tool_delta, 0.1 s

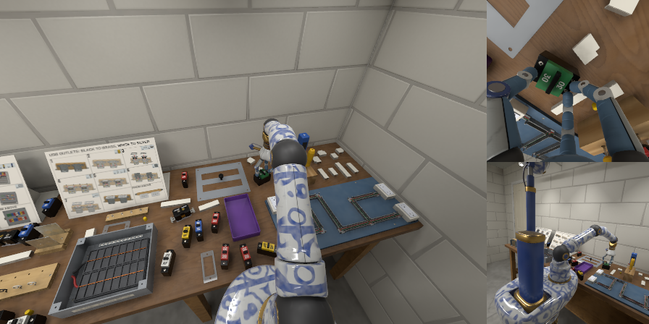R 121 674 687, 0 100 0, 84 0 55, 40, tips 0 -60 146, 10 6 147, -11 6 146. Base. Camera 1624, 0 67 74, 100 0 0

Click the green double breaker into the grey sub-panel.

R500500509500500500500i500500499m500500500 B500500500
